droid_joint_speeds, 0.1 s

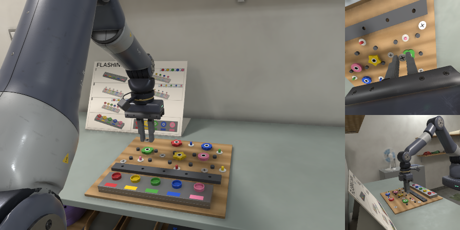R joints -6 49 70 0 60 6, 594 58 78, 1 0 -100, 0 100 0, 19. Torso joints 498. Base. Camera -50 -216 417, 90 26 -36, 26 -96 -5

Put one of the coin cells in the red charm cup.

[-0.16, -0.44, 0.83, 0.00, -0.40, 0.16, 0.85, 0.000, 0.000, 0.000, 0.00]
